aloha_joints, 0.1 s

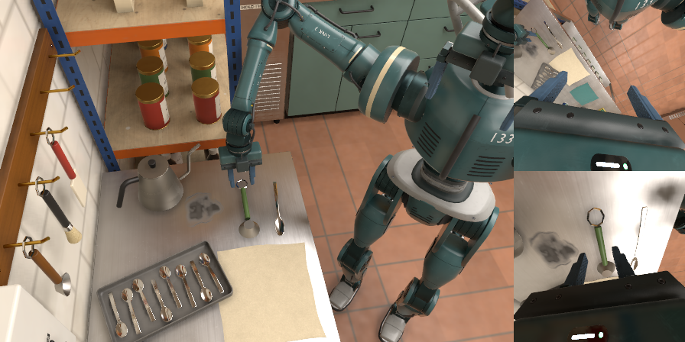R joints -4 112 -30 114 -74 45 144, 327 -455 84, 9 11 -99, -73 68 0, 45. L joints 157 2 -100 60 -26 115 -113, 288 -17 590, 0 0 -100, 0 100 0, 110. Torso joints 495. Camera 886 8 1058, -50 -36 -79, -59 81 0
[2.734, 0.041, -1.752, 1.050, -0.454, 2.010, -1.973, 1.00, -0.062, 1.947, -0.525, 1.988, -1.300, 0.782, 2.515, 0.41, 0.495]

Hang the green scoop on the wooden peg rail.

[2.735, 0.043, -1.752, 1.053, -0.454, 2.010, -1.973, 1.00, -0.145, 1.876, -0.490, 1.962, -1.392, 0.749, 2.580, 0.41, 0.495]
